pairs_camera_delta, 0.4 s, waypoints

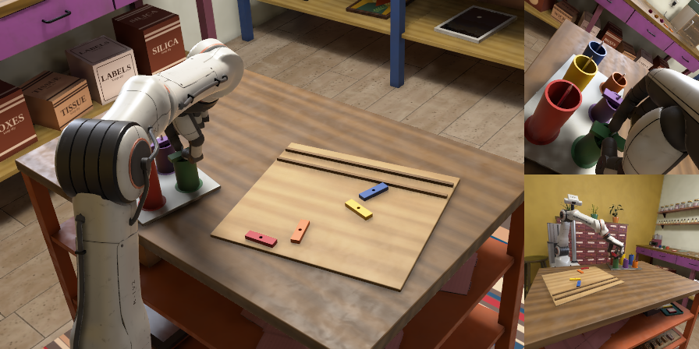R -161 -42 1511, 6 78 62, -56 -49 67, 3, tips 25 48 154, 26 81 157, 9 64 89, -15 61 79, -31 60 72. Base. Camera 902, -10 -81 -57

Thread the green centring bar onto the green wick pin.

position x=+0 y=+0 z=+0 grip=-1 thumb thumb_x=+0 thumb_y=-1 thumb_z=+0 index index_x=+0 index_y=+1 index_z=+0 middle middle_x=+0 middle_y=-1 middle_z=+0 ring ring_x=+0 ring_y=+0 ring_z=+0 little little_x=+1 little_y=+0 little_z=+0 | base forward=+0 left=+0 turn_left=+0.0
